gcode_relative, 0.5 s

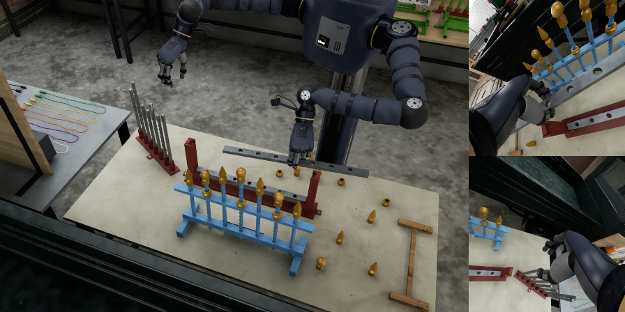R 661 -261 492, 0 0 -100, 100 0 0, 40, tips 15 20 125, 24 74 126, 6 74 125, -10 40 66, -21 39 59. L 533 162 292, -1 0 -100, -87 -50 1, 20, tips 15 -29 124, 24 -65 125, 7 -65 126, -10 -42 56, -22 -42 51. Base. Camera 1343 652 1252, -51 -48 -71, -68 73 -1

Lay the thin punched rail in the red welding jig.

T1 G91 G1 X0.0 Y0.0 Z0.0 A0.0 B0.0 C0.0 S40.2
T2 G91 G1 X21.0 Y-112.4 Z-27.8 A-0.1 B-0.4 C-6.2 S5.3
